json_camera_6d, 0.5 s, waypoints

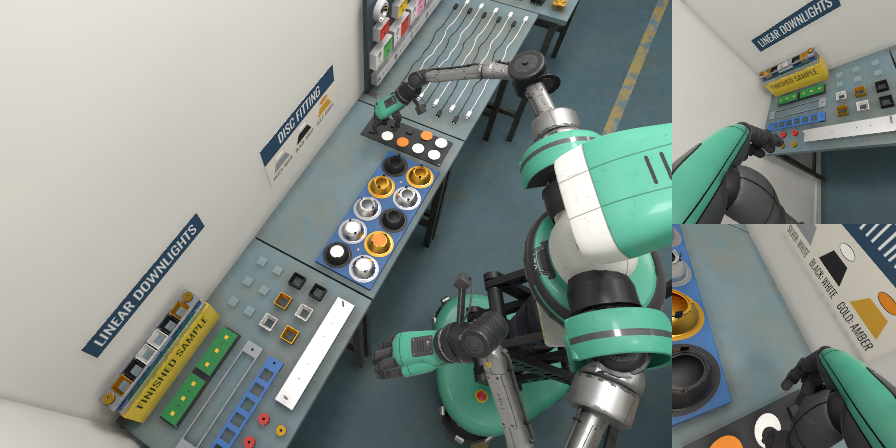R 171 -321 1605, 7 49 87, -99 17 -2, 29, tips 15 16 125, 15 78 126, 6 43 75, -10 41 66, -21 39 59. L 143 257 917, 7 49 87, 100 -2 -7, 96, tips 15 12 123, 21 -106 124, 4 -106 125, -13 -107 122, -28 -104 102. Base. Camera 1318, -7 -49 -87
{"right": {"position": [0.171, -0.321, 1.605], "rotation": [0.153, 0.854, -0.497, -0.986, 0.167, -0.015], "gripper": 0.029, "thumb": [0.015, 0.016, 0.125], "index": [0.015, 0.078, 0.126], "middle": [0.006, 0.043, 0.075], "ring": [-0.010, 0.041, 0.066], "little": [-0.021, 0.039, 0.059]}, "left": {"position": [0.143, 0.257, 0.917], "rotation": [0.019, -0.870, 0.493, 0.997, -0.018, -0.070], "gripper": 0.096, "thumb": [0.015, 0.012, 0.123], "index": [0.021, -0.106, 0.124], "middle": [0.004, -0.106, 0.125], "ring": [-0.013, -0.107, 0.122], "little": [-0.028, -0.104, 0.102]}, "base": [0.000, 0.000, 0.000]}

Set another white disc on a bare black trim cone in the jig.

{"right": {"position": [0.182, -0.323, 1.647], "rotation": [0.167, 0.855, -0.491, -0.983, 0.180, -0.021], "gripper": 0.029, "thumb": [0.015, 0.017, 0.125], "index": [0.015, 0.078, 0.125], "middle": [0.006, 0.043, 0.074], "ring": [-0.010, 0.041, 0.066], "little": [-0.021, 0.039, 0.059]}, "left": {"position": [0.142, 0.257, 0.917], "rotation": [0.019, -0.870, 0.494, 0.997, -0.018, -0.070], "gripper": 0.096, "thumb": [0.015, 0.012, 0.123], "index": [0.021, -0.106, 0.124], "middle": [0.004, -0.106, 0.125], "ring": [-0.013, -0.107, 0.122], "little": [-0.028, -0.104, 0.102]}, "base": [0.000, 0.000, 0.000]}
